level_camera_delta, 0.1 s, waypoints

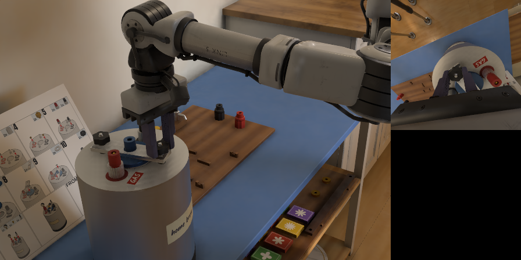R -85 481 768, 0 100 0, -70 0 -72, 30. Base. Camera 776, -2 51 86, 100 5 0

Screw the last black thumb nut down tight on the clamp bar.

R500500500501553501471 B500500500
